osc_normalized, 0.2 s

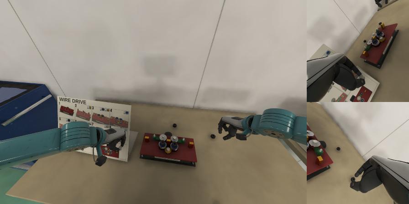R 409 -370 163, 0 0 -100, 100 0 0, 9, tips 15 30 125, 16 64 126, 6 43 74. L 411 111 142, 0 0 -100, -80 60 0, 4, tips 15 -33 124, 16 -59 126, 7 -45 63. Base. Camera 132 -9 598, 79 -9 -61, -11 -99 0

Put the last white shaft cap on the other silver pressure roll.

[0.000, 0.000, 0.000, 0.000, 0.000, 0.000, 0.82, 0.000, 0.000, 0.000, 0.000, 0.000, 0.000, 0.000, 0.000, 0.000, 0.060, -0.282, 0.016, 0.001, 0.003, -0.128, 1.00, 0.000, 0.000, 0.000, 0.000, 0.000, 0.000, 0.000, 0.000, 0.000, 0.000, 0.000, 0.000]
